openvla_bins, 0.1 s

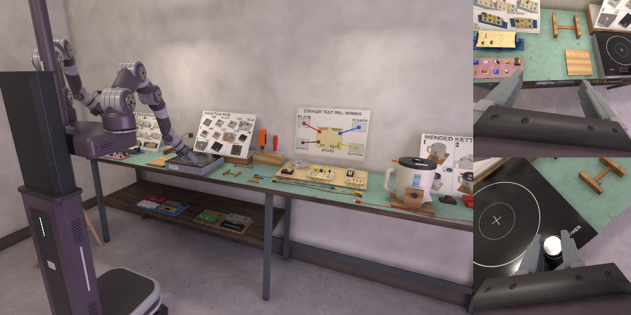R -250 14 1631, 54 62 57, 56 24 -79, 31. L -762 -238 1671, 44 51 74, 79 17 -59, 94. Base. Camera 575, -1 -96 -29

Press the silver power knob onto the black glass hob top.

128 130 128 128 128 128 0 128 128 128 128 128 128 255 128 128 128
